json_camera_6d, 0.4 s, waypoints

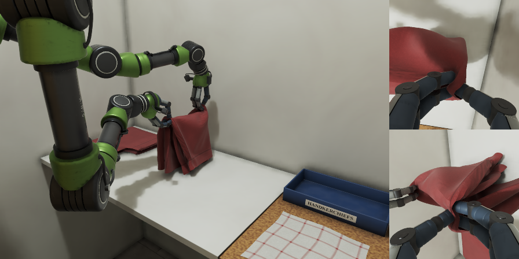R -97 -39 1131, 48 38 79, -39 90 -19, 0, tips 0 -7 141, 12 7 144, -12 8 144. L 26 -94 1278, -4 96 28, 62 -20 76, 0, tips 0 4 140, 12 -6 144, -12 -6 144. Base. Camera 588, -1 -94 -34
{"right": {"position": [-0.097, -0.039, 1.131], "rotation": [0.786, 0.219, -0.578, -0.391, 0.901, -0.190], "gripper": 0.000, "thumb": [0.000, -0.007, 0.141], "index": [0.012, 0.007, 0.144], "middle": [-0.012, 0.008, 0.144]}, "left": {"position": [0.026, -0.094, 1.278], "rotation": [-0.785, -0.206, 0.584, 0.618, -0.201, 0.760], "gripper": 0.000, "thumb": [0.000, 0.004, 0.140], "index": [0.012, -0.006, 0.144], "middle": [-0.012, -0.006, 0.144]}, "base": [0.000, 0.000, 0.000]}

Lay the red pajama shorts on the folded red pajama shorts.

{"right": {"position": [-0.098, -0.039, 1.131], "rotation": [0.786, 0.220, -0.578, -0.391, 0.901, -0.189], "gripper": 0.000, "thumb": [0.000, 0.015, 0.128], "index": [0.012, -0.011, 0.134], "middle": [-0.012, -0.012, 0.134]}, "left": {"position": [0.026, -0.094, 1.277], "rotation": [-0.784, -0.205, 0.585, 0.619, -0.201, 0.759], "gripper": 0.000, "thumb": [0.000, -0.016, 0.128], "index": [0.012, 0.012, 0.135], "middle": [-0.012, 0.013, 0.134]}, "base": [-0.003, 0.115, -0.001]}
